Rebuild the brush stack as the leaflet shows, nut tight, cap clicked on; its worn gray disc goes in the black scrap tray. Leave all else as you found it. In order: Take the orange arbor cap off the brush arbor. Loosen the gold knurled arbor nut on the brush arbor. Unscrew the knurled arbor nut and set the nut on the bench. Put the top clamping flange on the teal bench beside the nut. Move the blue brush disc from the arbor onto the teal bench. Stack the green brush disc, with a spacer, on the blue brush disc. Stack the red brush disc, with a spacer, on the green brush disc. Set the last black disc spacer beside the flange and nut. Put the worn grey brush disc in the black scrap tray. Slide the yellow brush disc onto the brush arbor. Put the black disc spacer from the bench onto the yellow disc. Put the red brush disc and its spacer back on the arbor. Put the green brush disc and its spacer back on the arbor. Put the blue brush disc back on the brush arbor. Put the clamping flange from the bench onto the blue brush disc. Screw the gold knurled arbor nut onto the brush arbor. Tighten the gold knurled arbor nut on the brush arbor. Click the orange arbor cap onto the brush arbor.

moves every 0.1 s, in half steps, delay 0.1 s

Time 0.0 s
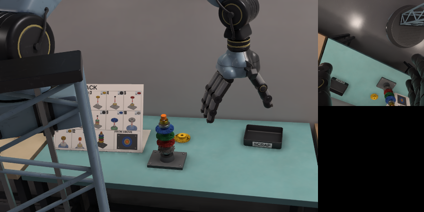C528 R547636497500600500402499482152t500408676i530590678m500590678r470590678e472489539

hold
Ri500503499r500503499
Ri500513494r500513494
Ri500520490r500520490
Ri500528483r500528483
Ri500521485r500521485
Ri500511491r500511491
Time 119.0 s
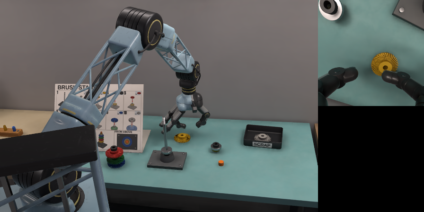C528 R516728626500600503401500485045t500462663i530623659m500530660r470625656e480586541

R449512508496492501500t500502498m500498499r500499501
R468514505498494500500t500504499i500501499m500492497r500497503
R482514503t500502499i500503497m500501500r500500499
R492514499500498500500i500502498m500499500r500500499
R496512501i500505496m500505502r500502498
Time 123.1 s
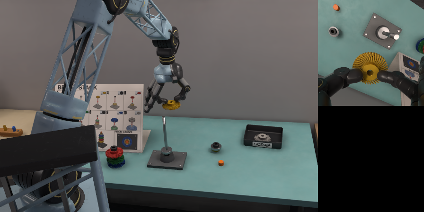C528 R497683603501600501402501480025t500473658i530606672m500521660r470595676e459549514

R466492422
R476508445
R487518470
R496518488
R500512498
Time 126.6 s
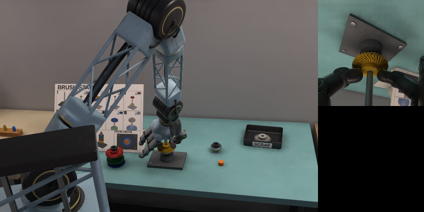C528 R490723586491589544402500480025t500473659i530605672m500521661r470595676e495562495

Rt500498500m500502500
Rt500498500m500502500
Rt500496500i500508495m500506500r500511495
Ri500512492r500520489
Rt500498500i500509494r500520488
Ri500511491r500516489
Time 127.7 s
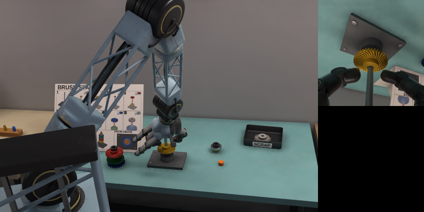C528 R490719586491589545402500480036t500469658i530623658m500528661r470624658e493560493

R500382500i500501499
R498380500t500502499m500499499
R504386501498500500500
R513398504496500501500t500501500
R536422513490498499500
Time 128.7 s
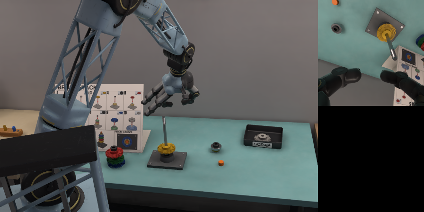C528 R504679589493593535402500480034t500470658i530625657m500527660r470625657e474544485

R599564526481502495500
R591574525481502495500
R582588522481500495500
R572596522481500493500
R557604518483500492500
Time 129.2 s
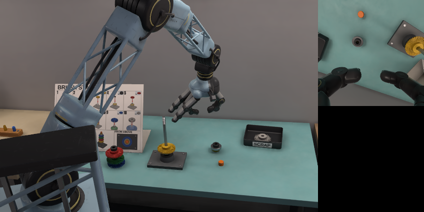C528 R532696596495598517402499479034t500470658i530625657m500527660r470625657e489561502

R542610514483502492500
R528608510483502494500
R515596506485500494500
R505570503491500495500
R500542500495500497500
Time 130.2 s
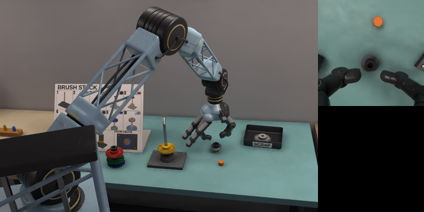C528 R543728599500600500402500480034t500470658i530625657m500527660r470625657e497584523

R500534498
R500538498
R500524502t500502500m500499500
R500514500t500505500m500495500
R500510500
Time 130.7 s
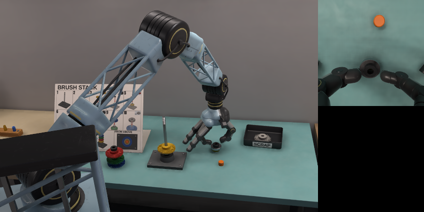C528 R543734599500600500402500480034t500470658i530625657m500527660r470625657e498587525

Rm500495500
Rt500503499m500495500
Rt500503499m500495500
Rt500503500m500495500
Rt500503500m500495500
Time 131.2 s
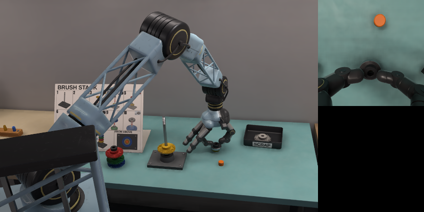C528 R543735599500600500402500480021t500475658i530625657m500520660r470625657e499588525

Rt500499500m500499500
Rt500502498i500498502m500496497r500498502
Ri500494505r500494505
Rt500504498i500493506m500495498r500493506
Ri500492506m500494498r500493506
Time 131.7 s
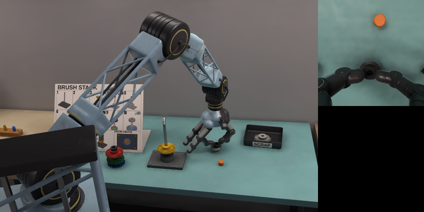C528 R543735599500600500402500480018t500476658i530624658m500518660r470624658e499588525

Rt500505498i500492506m500493497r500492506
R498490500i500492506m500492497
R498472500t500506498i500492505r500495504
R498442500t500507497i500492505m500491496r500494504
R496412499i500493504m500490495
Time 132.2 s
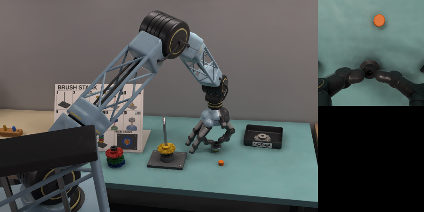C528 R543733599500600500402500480018t500476658i530611668m500517660r470613667e498587525

R490392498t500508496i500492504m500488494r500497502
R479386493i500492504r500496502
R466388491i500493504r500495503
R452394489
R439402485i500496502r500495503
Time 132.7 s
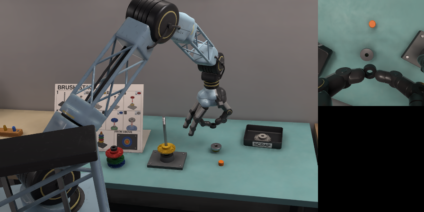C528 R539708598500600501402500480018t500476658i530599674m500518660r470605672e490571517

R427412483
R414422478
R404434478
R397448475
R393462475
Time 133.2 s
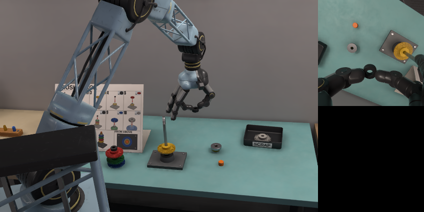C528 R519686593501600501402501480018t500476658i530595676m500518660r470600674e474553507

R391476474
R395488475
R414502480
R446516488
R473524492
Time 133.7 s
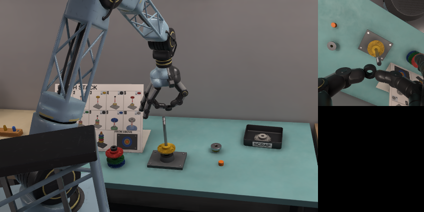C528 R494680587501600501402501480018t500476658i530595676m500518660r470600674e459542500

R492524497
R498518498
hold
hold
hold
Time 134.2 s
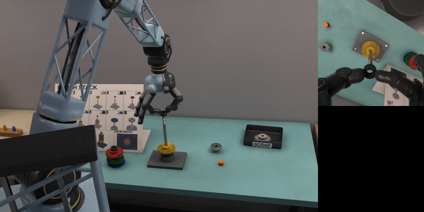C528 R490685586500600500402500480018t500476658i530595676m500518660r470600674e460543502

hold
R500504500
R500508500
R500510500
R500510500
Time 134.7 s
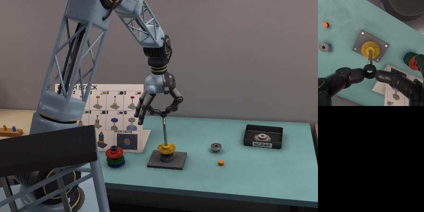C528 R490686586500600500402500480018t500476658i530595676m500518660r470600674e460543502

R500508498
R500508498
R500508500
R500508500
hold
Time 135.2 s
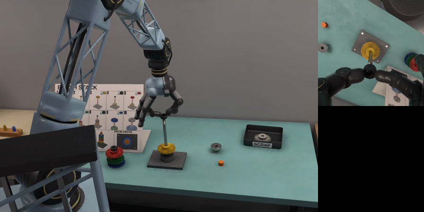C528 R490689586500600500402500480018t500476658i530595676m500518660r470600674e461544503

hold
hold
R500520500512500502500
R500540498523500505500
R501556494531500506500
R501558496533500507500
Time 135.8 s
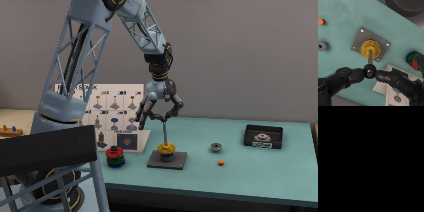C528 R490693586498600507402500480018t500476658i530595676m500518660r470600674e463544502

R501562496536500509500
R501564496536500509500
R501560496535500507500
R501556496533500505500
R501556496525500504500
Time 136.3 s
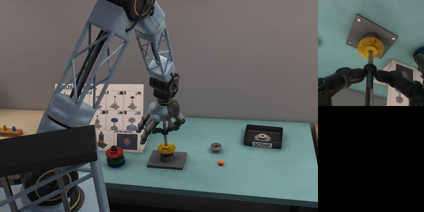C528 R490708586493593535402500480018t500476658i530595676m500518660r470600674e480551494

R502560498m500489495r500499500
R500550500t500503499m500495498
R500532500t500499500m500499500r500501500
R500514498m500500499
Rt500498500m500501500
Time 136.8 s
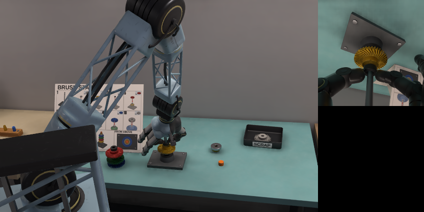C528 R490720586491589545402500480018t500477658i530595676m500518661r470600674e495561492

Rt500498500m500502499r500499500
Rt500497500m500503500
Rt500496500i500512494m500506500r500510494
Rt500498500i500517491r500515491
Ri500517490r500518487
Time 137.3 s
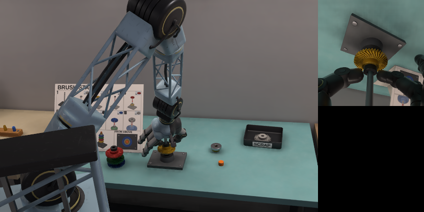C528 R490720586491589545402500480024t500474658i530597675m500521660r470602673e495561493

R498496500i500516489r500512490
R500480500i500513490r500509492
R500470500i500510492
R500476500
Rr500507494
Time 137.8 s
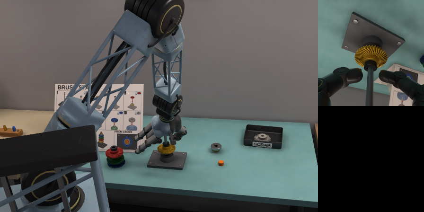C528 R490717586491589545402500480029t500473658i530622660m500525660r470617664e494559491

Rr500507494
Ri500501499r500507494
Rr500504496
Rt500497504m500504504
Rt500482515m500520515r500501499
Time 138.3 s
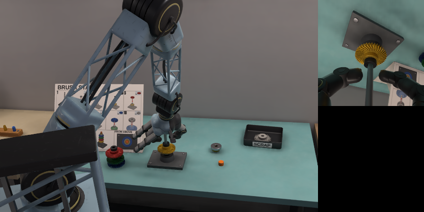C528 R490716586491589545402500480029t500473658i530624657m500525660r470623659e493559490

Rt500457521m500545520r500502499
Rt500443514m500556512
Rt500453504m500539503
Rt500473497m500524497
Rt500489496m500510498
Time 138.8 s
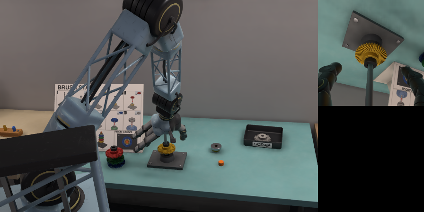C528 R490716586491589545402500480139t500419679i530624657m500581680r470624658e493559490

Rt500496498r500502498
hold
R500480500
R500452500
R500420498e456452460
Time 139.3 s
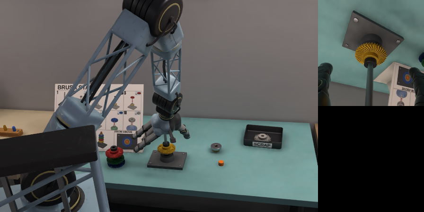C528 R490715586491589545402500480152t500408676i530624657m500591678r470623659e493558490

R498396500r500503497e444444448
R500386502e437442443
R500386500t500501500m500499500r500502498e439448442
R496404501t500505500m500496500e447458453
R488428502t500508500m500492500e457470468
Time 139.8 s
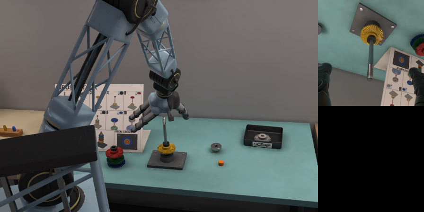C528 R490690586492589545402501480152t500408676i530624657m500590678r470622659e479545477

R460458502t500510500m500490500e458476486
R427480501t500510500m500490500e453476499
R399500501t500510500m500490500e451480511
R387516503t500508500m500490500e453484521
R391530500t500506500m500490500e458490530
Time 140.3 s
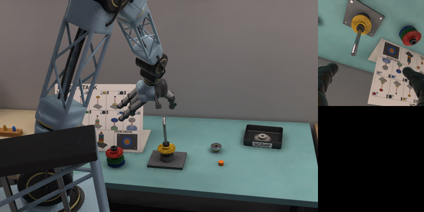C528 R480680586492589545402501480134t500420676i530624657m500577679r470622660e466537474

R399536501t500506500m500489500e469494537
R411538499t500506500m500489500
R423540501t500507500m500489500
R433542500t500508500m500489500
R439546499t500508500m500496500
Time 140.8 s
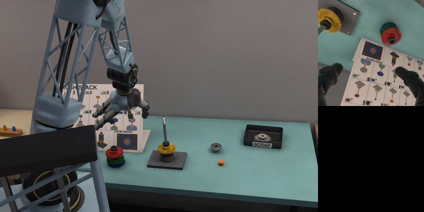C528 R454688586492589545402501480108t500430677i530624657m500561678r470622660e457536484

R445552500t500509500m500496500
R449558499t500509500
R456562500t500501500m500499500
R465568499t500500499i500498502m500493500r500502498e513534573
R475572498i500501500m500499499r500503497e525542571
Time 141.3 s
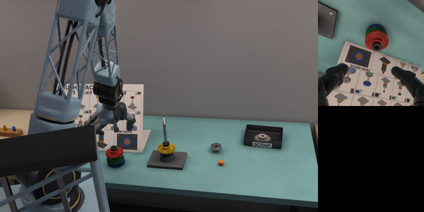C528 R439703586491589545402500480089t500441677i530624657m500553678r470622660e454540500

R490556498t500503500e522534553
R496532501t500505500m500503500e513522530
R498510500t500502500i500499500m500499500e506508511
Rt500505500i500498502m500491500r500501499e501502504
Rt500501500i500501499m500501500r500504497
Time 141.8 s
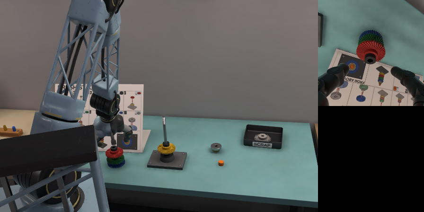C528 R435714586491589545402500480085t500443676i530624658m500552678r470621660e458547511

Rt500502500m500500501
Rm500505500
R502518500i500503497
R502544500
R502560500i500503497
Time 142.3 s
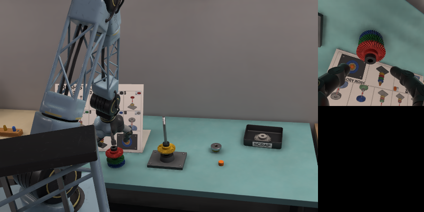C528 R435715586491589545402500480083t500445676i530622659m500551678r470624657e459548512

R500556502i500503497m500499500
R498540498t500504500i500503497m500496500
R498524498t500507500m500492500
R500510500t500510500m500495500
Rt500505500m500495500
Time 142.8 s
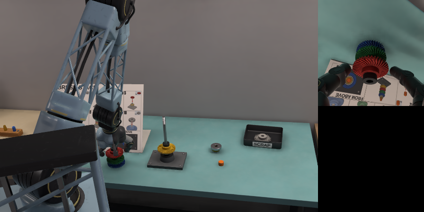C528 R436727586491589545402500480077t500448676i530621660m500548678r470625657e464557522

Rt500505500m500495500
Ri500503497m500494500r500499501
Rt500509499i500500499m500486498r500495505
R500496498t500514498i500496503m500478496r500493506
R500482498t500515497i500494505m500477495r500492506
R504462499t500517497i500495504m500476495r500491507
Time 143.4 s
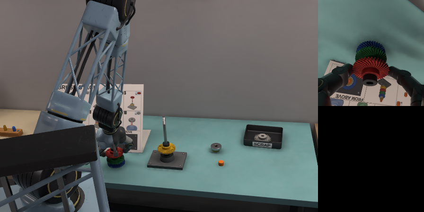C528 R436727586491589545402500480067t500453676i530617664m500543678r470620661e464557523

R510434501i500496503r500494504
R520412501i500496502r500497502
R534400499i500497502
R546402499
R555414500i500495503r500502498
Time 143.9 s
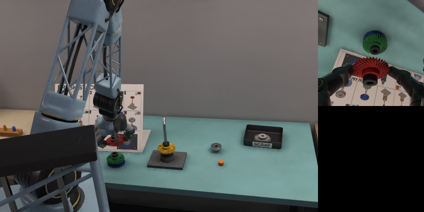C528 R439710586491589545402501480066t500454676i530608670m500543678r470606672e458545506

R557428500i500496502
R559438501
R565444501i500497502e515488437
R569446500i500495503e514490443
R577446499e516494445
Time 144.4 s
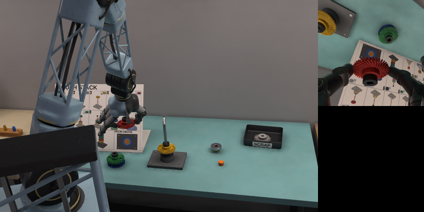C528 R454692586491589545402501480066t500454676i530605672m500543678r470602674e459537486

R587448499i500499500e521496450
R597454498i500499500e526502456
R603460499e531506465
R599474500i500497501r500506496e537512474
R589490501e540516486
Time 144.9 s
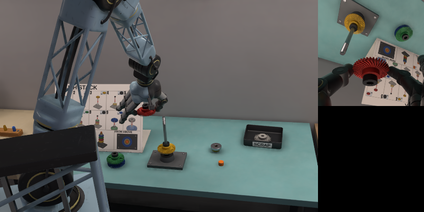C528 R476679585491589545402500480066t500454676i530600674m500543678r470602674e465537474

R563512501i500496501e538518498
R534528499e536518509
R512532498e524514513
R502526500e514510512
R500514500e505506507
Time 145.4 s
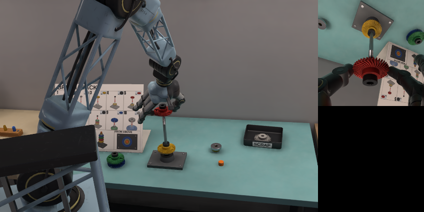C528 R491682585491589545402500480066t500454676i530595676m500543678r470603674e474541473

Re501502504
hold
R498500500
hold
hold
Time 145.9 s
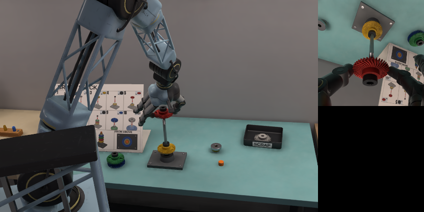C528 R490684585491589545402500480066t500454676i530595676m500543678r470603674e475542474

hold
R500502500
R502506500
R502508500
R500510500
R500510500
R500510500
